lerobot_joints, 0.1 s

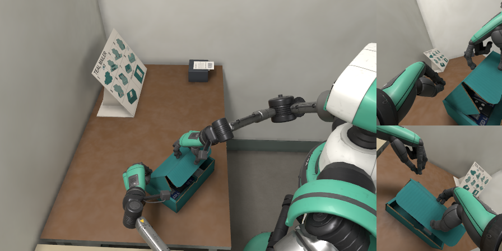R joints 53 21 -62 108 17 -91 63, 495 10 172, 8 1 -100, 100 3 8, 54, tips 15 12 125, 23 81 126, 7 81 125, -10 40 66, -22 39 59. L joints 44 45 -47 79 -54 38 127, 586 131 170, 15 -64 -76, -65 51 -56, 0, tips 14 -41 124, 24 -48 125, 6 -51 125, -10 -41 62, -22 -40 57. Torso joints 315. Base. Camera 148 605 1028, 35 -61 -71, -88 -48 -2
{"right_j1.pos": 53.0, "right_j2.pos": 20.9, "right_j3.pos": -62.1, "right_j4.pos": 107.7, "right_j5.pos": 17.2, "right_j6.pos": -91.4, "right_j7.pos": 62.8, "right_grip.pos": 57, "right_thumb_x.pos": 15.1, "right_thumb_y.pos": 12.0, "right_thumb_z.pos": 124.8, "right_index_x.pos": 23.5, "right_index_y.pos": 81.3, "right_index_z.pos": 125.7, "right_middle_x.pos": 6.5, "right_middle_y.pos": 81.4, "right_middle_z.pos": 125.5, "right_ring_x.pos": -9.7, "right_ring_y.pos": 40.3, "right_ring_z.pos": 66.4, "right_little_x.pos": -21.5, "right_little_y.pos": 39.3, "right_little_z.pos": 59.5, "left_j1.pos": 44.2, "left_j2.pos": 45.3, "left_j3.pos": -46.6, "left_j4.pos": 78.9, "left_j5.pos": -54.4, "left_j6.pos": 38.4, "left_j7.pos": 126.7, "left_grip.pos": 0, "left_thumb_x.pos": 13.8, "left_thumb_y.pos": -41.4, "left_thumb_z.pos": 124.3, "left_index_x.pos": 23.7, "left_index_y.pos": -48.2, "left_index_z.pos": 125.0, "left_middle_x.pos": 5.8, "left_middle_y.pos": -51.2, "left_middle_z.pos": 125.2, "left_ring_x.pos": -9.8, "left_ring_y.pos": -40.6, "left_ring_z.pos": 62.5, "left_little_x.pos": -21.7, "left_little_y.pos": -39.8, "left_little_z.pos": 56.6, "t1.pos": 315.3, "forward.pos": 0.0, "left.pos": 0.0, "turn_left.pos": 0.0}

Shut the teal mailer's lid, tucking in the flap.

{"right_j1.pos": 52.9, "right_j2.pos": 20.9, "right_j3.pos": -62.0, "right_j4.pos": 107.7, "right_j5.pos": 17.3, "right_j6.pos": -91.3, "right_j7.pos": 62.7, "right_grip.pos": 56, "right_thumb_x.pos": 15.2, "right_thumb_y.pos": 12.1, "right_thumb_z.pos": 124.8, "right_index_x.pos": 23.3, "right_index_y.pos": 80.5, "right_index_z.pos": 125.6, "right_middle_x.pos": 6.5, "right_middle_y.pos": 81.2, "right_middle_z.pos": 125.5, "right_ring_x.pos": -9.7, "right_ring_y.pos": 40.3, "right_ring_z.pos": 66.5, "right_little_x.pos": -21.3, "right_little_y.pos": 39.0, "right_little_z.pos": 59.6, "left_j1.pos": 51.1, "left_j2.pos": 40.5, "left_j3.pos": -50.4, "left_j4.pos": 72.7, "left_j5.pos": -58.4, "left_j6.pos": 45.4, "left_j7.pos": 123.5, "left_grip.pos": 0, "left_thumb_x.pos": 13.9, "left_thumb_y.pos": -44.6, "left_thumb_z.pos": 123.3, "left_index_x.pos": 23.6, "left_index_y.pos": -49.6, "left_index_z.pos": 124.7, "left_middle_x.pos": 5.8, "left_middle_y.pos": -50.6, "left_middle_z.pos": 124.9, "left_ring_x.pos": -9.8, "left_ring_y.pos": -40.6, "left_ring_z.pos": 62.6, "left_little_x.pos": -21.5, "left_little_y.pos": -39.8, "left_little_z.pos": 56.7, "t1.pos": 315.3, "forward.pos": -0.1, "left.pos": 0.2, "turn_left.pos": 0.0}
